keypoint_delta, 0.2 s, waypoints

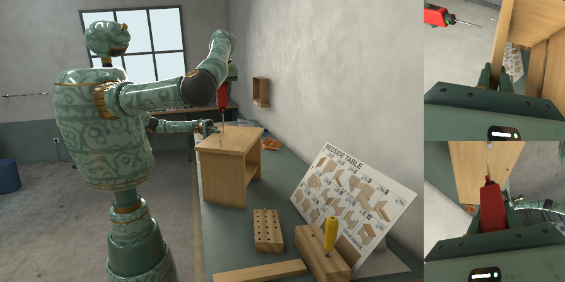R 30 133 965, -4 87 49, -100 -1 -7, 42. L 6 352 1122, 51 0 -86, 0 100 0, 18. Base. Camera 1443, -2 32 95, 100 7 0

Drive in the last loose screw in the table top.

R484498467487501501508501500 L500500500499483500499519500 B500500500
